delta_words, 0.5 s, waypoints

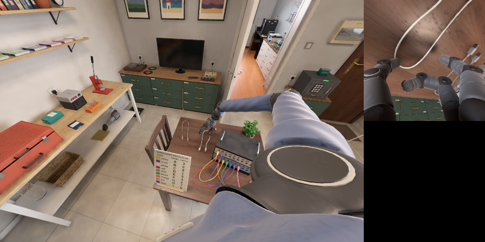R 215 948 842, -32 94 8, -90 -28 -34, 57, tips 0 -69 174, 15 46 178, -15 -25 119. Base. Camera 1738, 0 69 72, 100 0 0

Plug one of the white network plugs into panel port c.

R right 36 away 61 tipaway 3 cw 5 tipleft 1 open 1t500500500i500500501 B501500501
